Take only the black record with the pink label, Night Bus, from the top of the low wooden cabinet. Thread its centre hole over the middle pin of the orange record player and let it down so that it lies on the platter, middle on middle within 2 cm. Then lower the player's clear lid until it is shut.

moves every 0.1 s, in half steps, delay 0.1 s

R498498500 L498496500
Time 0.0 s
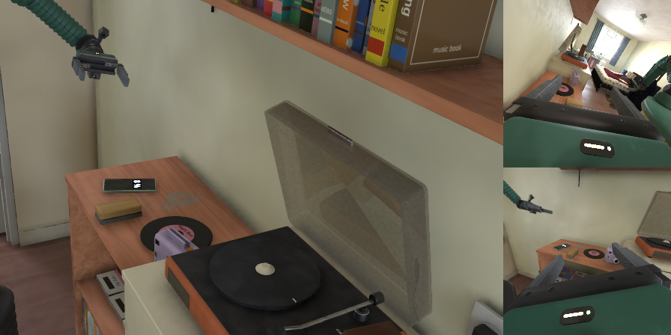C526 R379651488568507573571467438110e322570448 L410636638541507409411480459110e330581669

B501497500
B505490500
B510480500
B515471500
B519462500
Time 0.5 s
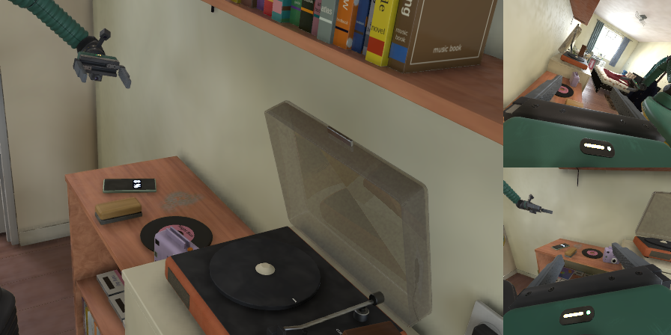C526 R381651484568507573571466438110e324570443 L413636634541506409411479459110e333581664

B523455500
B525449500
B527446500
B529444500
B529443500
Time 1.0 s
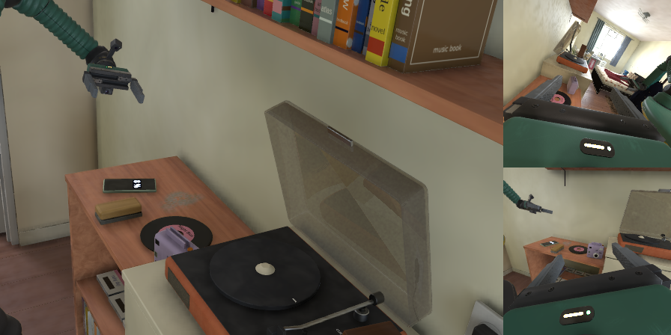C526 R396651455568507573571467437110e337570417 L427636605541507409411480459110e346581638

B529444500
L496498500 B527447500
B525451500
B522456500
B518464500
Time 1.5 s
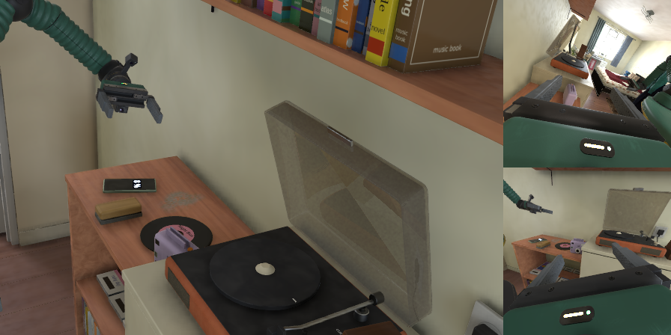C526 R412652425568507573571467437110e353570388 L443636575541507409411480459110e362581609

B514473500
B509482500
B504491500
hold
hold
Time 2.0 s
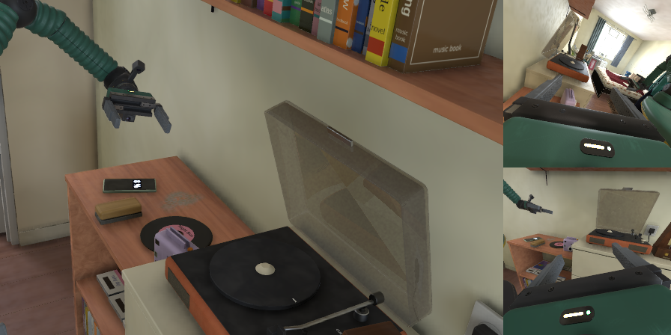C526 R418652414568507573571467437110e360569374 L448636563541507409411480459110e369582596

hold
hold
hold
hold
hold
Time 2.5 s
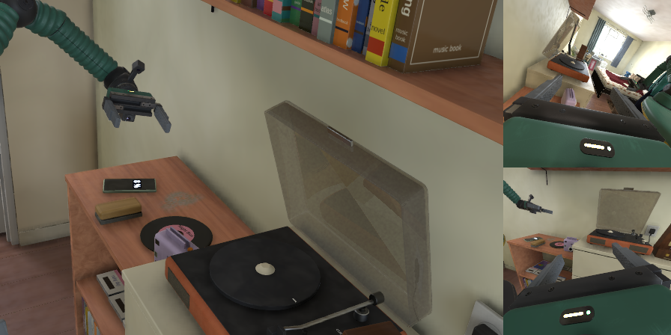C526 R417651415568507573571467438110e360570374 L448636564541507409411480459110e369581595

hold
hold
L500502502502496502496
L502508502504492504493
L506518503507484507500
L509528507511478511497
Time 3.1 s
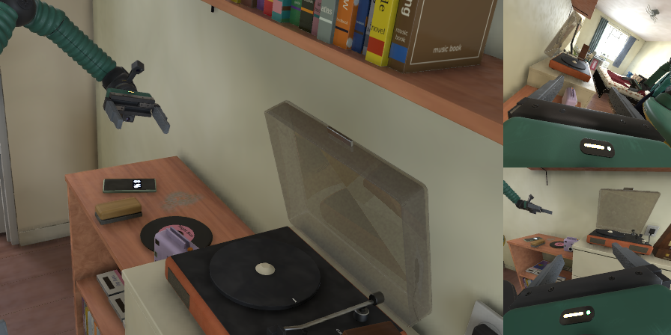C526 R417651415568507573571467438110e360570374 L449637565543509410413479456103e368580595

L511534509513472513500
L513538509514470516496
L513540511514470516500
L513540513514470516497
L513538513516468516500
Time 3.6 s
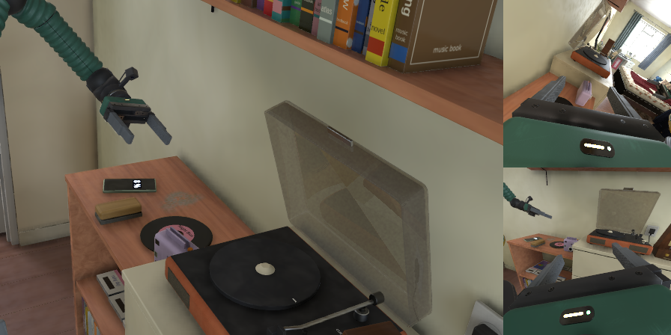C526 R417651415568507573571467438110e360570374 L453647567562525425430475433096e365573591

L511538511516468516496
L511538511514468516500
L511538513514470516497
L509538513514470516500
L509538513514468516496
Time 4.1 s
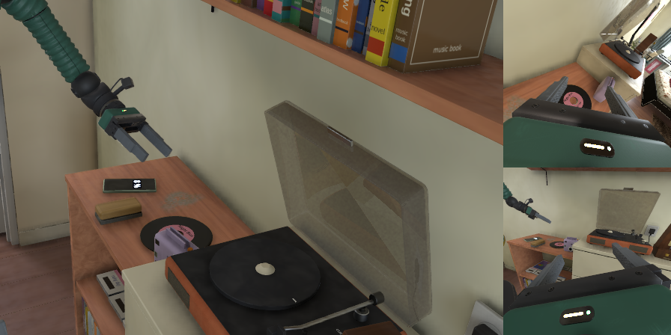C526 R417651415568507573571467437110e360570374 L456658571575543450456477413086e363566585

L509538513514468518500
L509538515514470518497
L509538515514470516500
L507538513514468516496
L505538513514468516500
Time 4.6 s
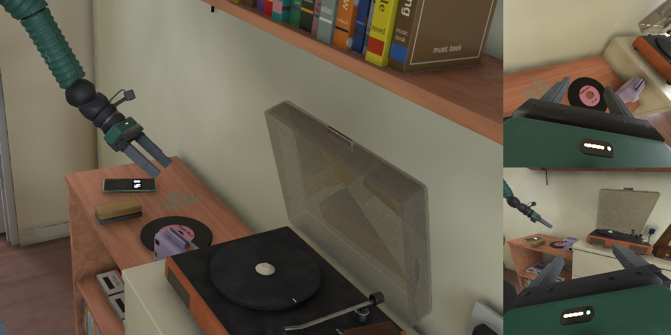C526 R417651415568507573571467437110e360570374 L459670574578560479486485402079e365563581

L505538515516468516500
L509540513514470516500
L513542511513474513500
L517550508509482507500e583522452
L522558504506488505500e587538459
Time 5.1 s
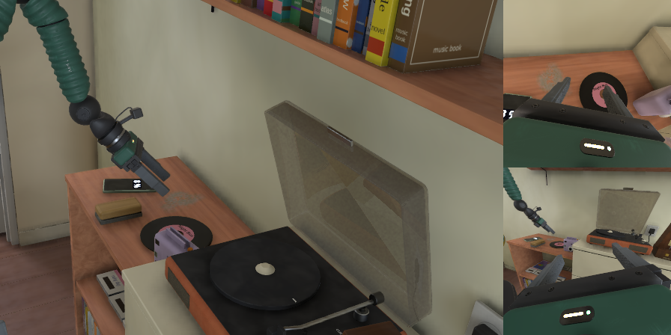C526 R417652415568507573571467437110e360570374 L461682577570571507513497401075e383562568

L524560500e578546466
L524554498e567548473
L518540500e550538479
L512524499502500498500e532526485
Le515514491
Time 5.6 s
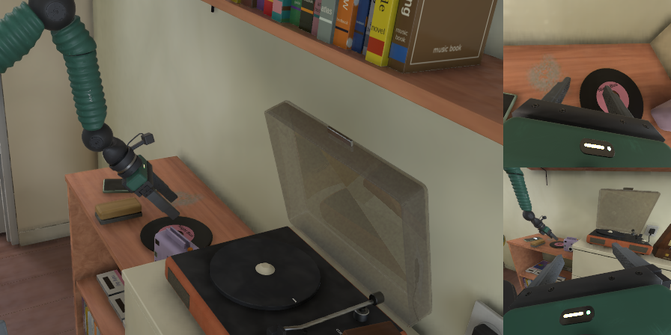C526 R417651415568507573571467437110e360570374 L467697577568573512518499402075e402572561

L500500500
hold
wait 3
L498496502
L498494502
hold
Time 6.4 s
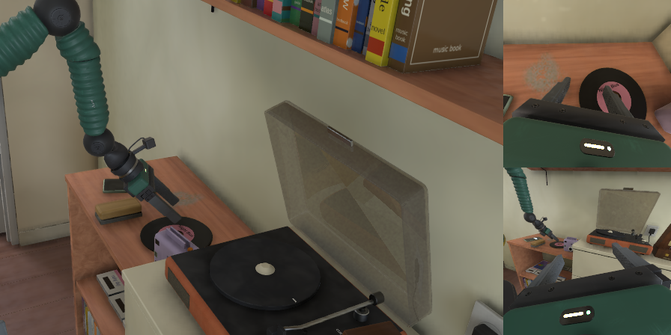C526 R417651415568507573571467437110e360570374 L468699576568572513518500402075e403574560

hold
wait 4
L498500496
L501504490e512506485
L503508486e516508478
L504510482e518510478
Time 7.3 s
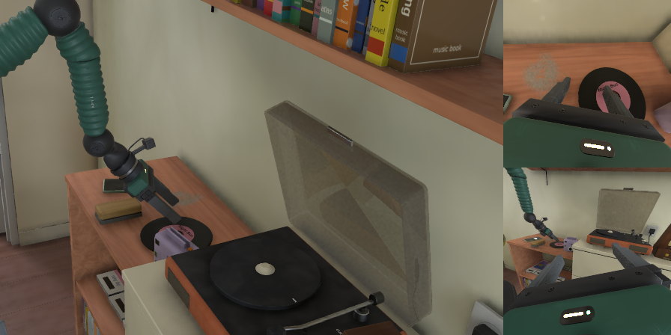C526 R417651415568507573571467438110e360570374 L468699575568572512518500402075e404574558

L504512480e521512470
L504512480e524512458
L504508482e522510460
L501504488e515508469
Le508504483
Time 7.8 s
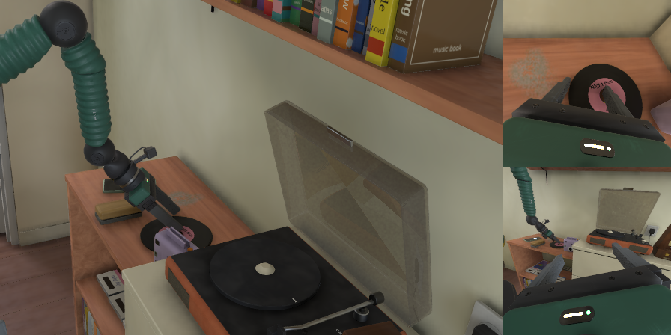C526 R417651415568507573571467437110e360570374 L470703570568572512518500402075e410577550

L498498500
hold
hold
L500498502500500500497
hold
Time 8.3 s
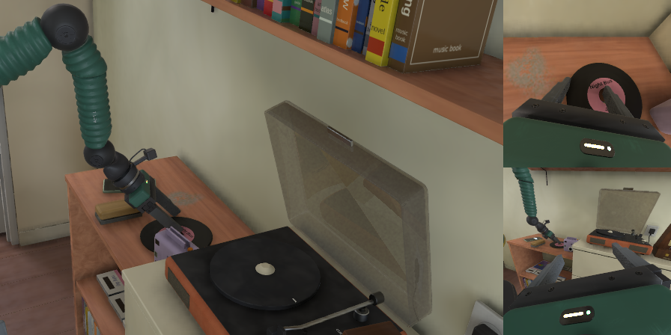C526 R417651415568507573571467437110e360570374 L470703569568572513518500402074e411578548

L498498502500500500497
hold
L498498502500498500497
hold
L498498500500500500497
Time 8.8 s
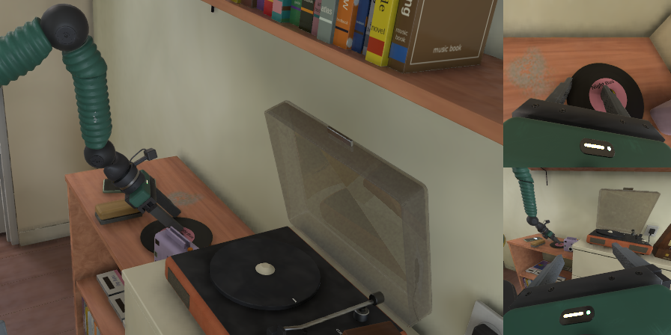C526 R417651415568507573571467437110e360570374 L470703570568572513519500402067e411578547

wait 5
L498500502
hold
hold
L496494502
L496486502
L498466502
L498446504
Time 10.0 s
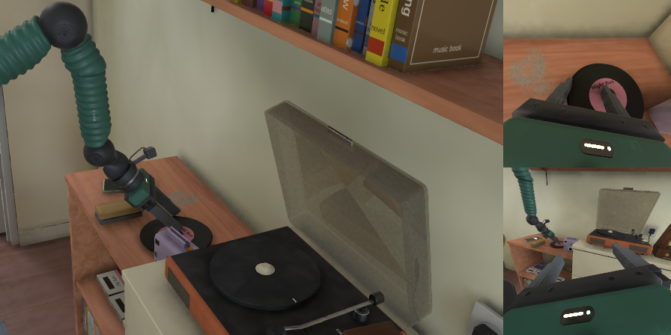C526 R417652415568507573571467438110e360570374 L470701569568572513519500402066e410577547

L500424504e458442482
L500410504e446434478
L502404498e433434483
L505406490498502500500e431440485
L517412474498504500500e440450474
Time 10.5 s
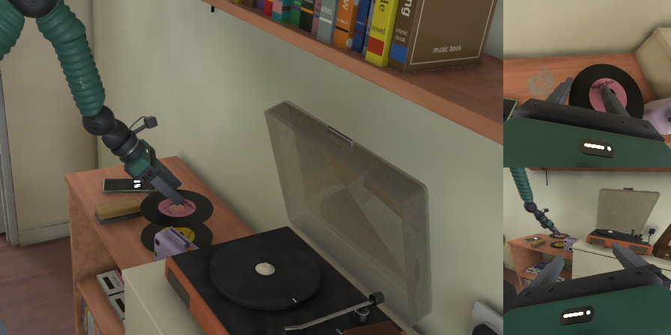C526 R417652415568507573571467438110e360570374 L470680569568572513518500402066e397561543

L526418458500506500500e449462471
L534424445500508500500e455470471
L537428437500508500500e462476474
L537432433500508500500
L537434431500510500500
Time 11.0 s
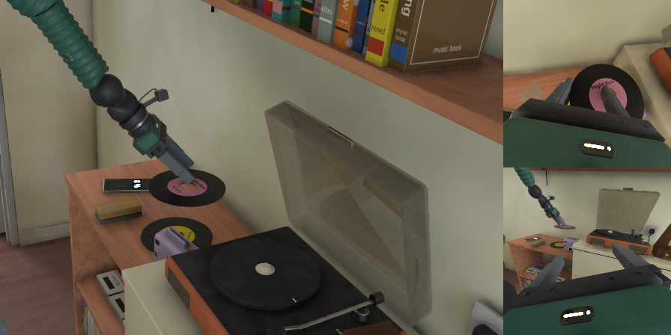C526 R417651415568507573571467437110e360570374 L478659556569572509512500401066e383551536

L540444428498510498500
L540458424498508498500
L543472416500508500500
L543484412500510500500
L543490410498510498500
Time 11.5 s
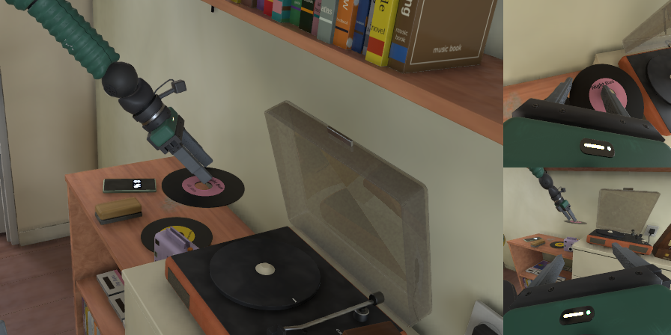C526 R417651415568507573571467437110e360570374 L490648534569572503504501400066e381550532

L543490410498510498500
L543490410500508500500
L543492410500508500500
L543492410498510498500
L543490412498510498500
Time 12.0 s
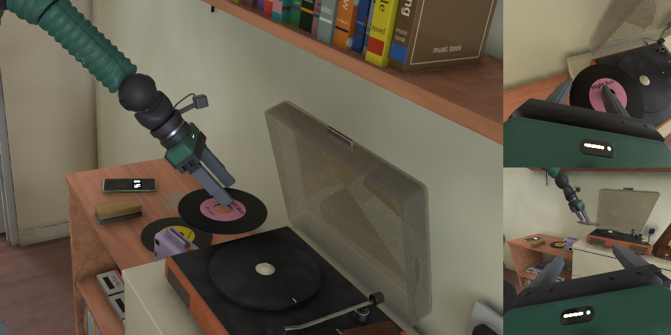C526 R417652415568507573571467437110e360570374 L504646507569572496495500400066e391556523

L543492414500508500500
L542496420500506500500
L543502430498506498500
L542508440
L539512452
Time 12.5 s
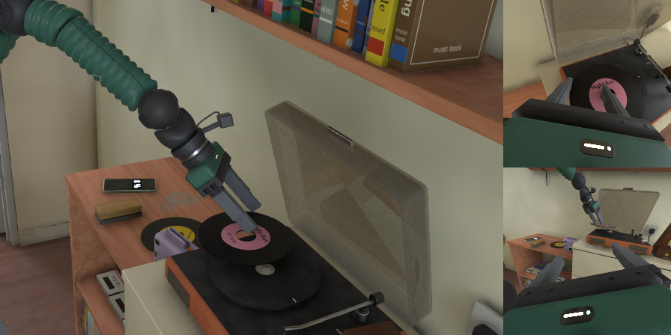C526 R417652415568507573571467437110e360570374 L515647487569572493489500401066e400564518

L534512461e537546490
L525508474
L515504487
L506500497
hold
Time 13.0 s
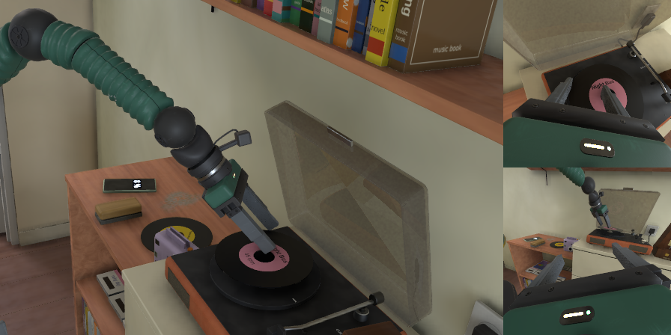C526 R417652415568507573571467437110e360569374 L522650479569572492489500401066e408574515

hold
L498496502
L498496502
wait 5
L498494504
hold
hold
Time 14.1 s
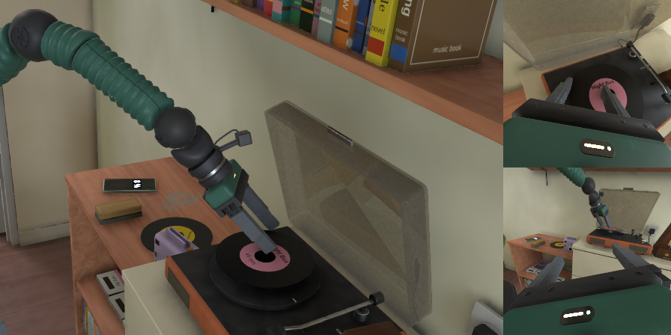C526 R417652415568507573571467437110e360570374 L522650479569572492489500401066e408574515

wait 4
L498500500
L500506500
L502510500
L502512500
L500510502500500500500
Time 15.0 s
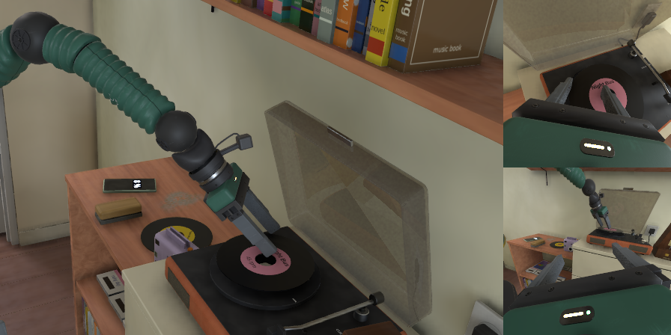C526 R417652415568507573571467437110e360570374 L523652478569572492489500401066e409575514

L498506502500500500504
hold
hold
hold
hold
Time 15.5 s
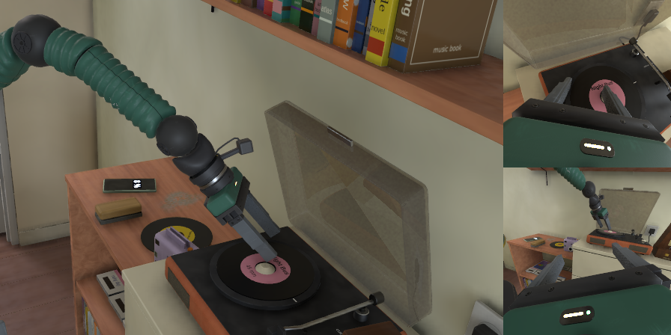C526 R417652415568507573571467437110e360570374 L523654479569572492489500401070e409576514

hold
L498490504
L497482506500500500489
L497468508500500498500
L497452510501498494482
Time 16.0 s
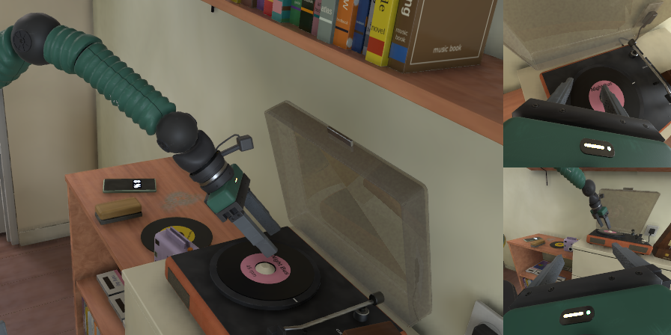C526 R417652415568507573571467437110e360570374 L523651479569572492489500401059e409575514

L493430507501494486500
L492418503500490480500
L492444499499494486500
Le496494500
L500490504500498498486e503500508
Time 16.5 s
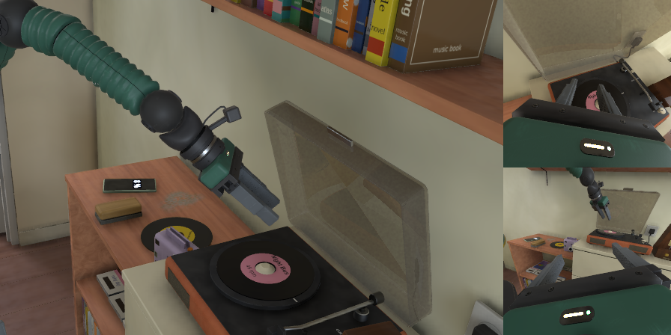C526 R417651414568507573571467437110e360570374 L522637479577564496494501400046e401568511

L496452500501492486500e481484490
L488414495501488474500
L487428493500492480500
Le496496502
L500490504500498498486e509502515
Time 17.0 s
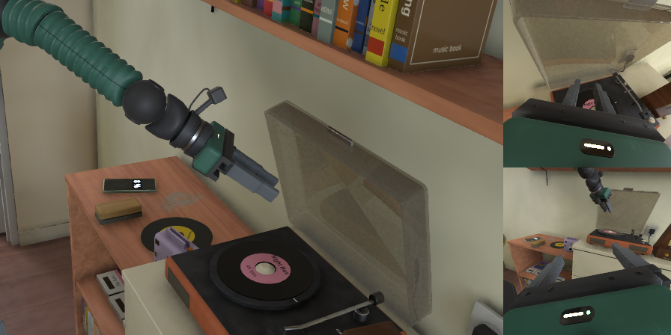C526 R417651414568507573571467437110e360570374 L520624478584554501500502400032e395563508

L498458502501494488500e490492503
L488410495501488474489e471480489
L479384490501486466500e469480491
L479380490502484464495e478486496
L488390495501484468500e490494499
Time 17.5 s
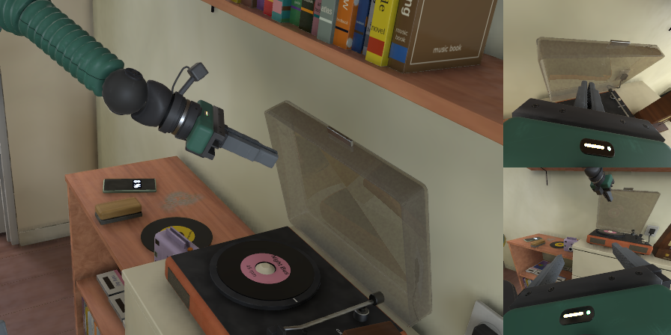C526 R417652415568507573571467438110e360570374 L518606477593537509509502400000e391559509

L500402500501486470500e500500500
L517424514500490476500e512508499
L532448525502494484500
L552474538501496492500
L566494545500498496500
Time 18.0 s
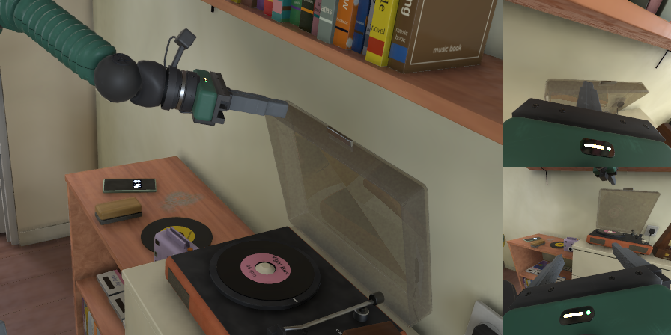C526 R417651415568507573571467437110e360570374 L524585480597516519519500402000e393561510

L568504545
L562504541
L543502531
L526500519
L511498511
